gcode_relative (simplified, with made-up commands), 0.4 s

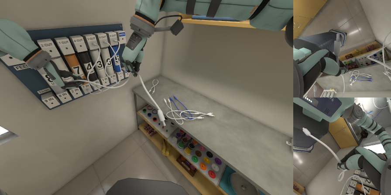R 391 64 1344, 32 -2 -95, -68 68 -25, 0, tips 10 39 105, 14 44 106, 5 38 53. L 418 295 1287, 69 -54 -48, 60 4 80, 0, tips 13 -35 104, 15 -41 105, 5 -35 104. Base. Head 4 40. Camera 91 8 1502, 75 5 -66, 7 -100 0

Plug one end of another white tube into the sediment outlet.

T1 G91 G1 X-41.4 Y-50.3 Z44.7 A-6.3 B3.6 C11.1 S0.0
T2 G91 G1 X-25.0 Y-62.7 Z-46.3 A-9.9 B11.7 C-13.7 S0.4
